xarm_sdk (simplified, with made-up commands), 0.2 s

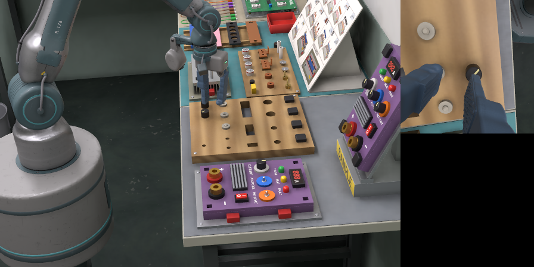R 498 26 882, -2 1 -100, -73 68 2, 31. Base. Camera 1 -1546 1827, 24 81 -54, 94 -33 -7
arm.set_servo_cartesian([497.9, 26.0, 881.8, 178.9, -0.5, -133.1])
arm.set_gripper_position(291)
base.move(0.0, 0.0, 0.0)

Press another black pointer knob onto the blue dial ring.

arm.set_servo_cartesian([496.1, 71.5, 872.6, 178.3, -0.1, -137.1])
